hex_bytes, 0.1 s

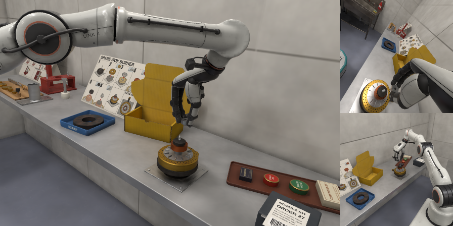R 70 292 722, 4 100 2, -56 1 83, 19, tips 21 44 177, 34 83 178, 9 86 178, -14 61 80, -31 59 72. Camera 1285, 3 36 93, 100 -7 0

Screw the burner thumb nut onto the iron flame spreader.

81E7FC862800800800F71800800800800800800800800800800800800800800800
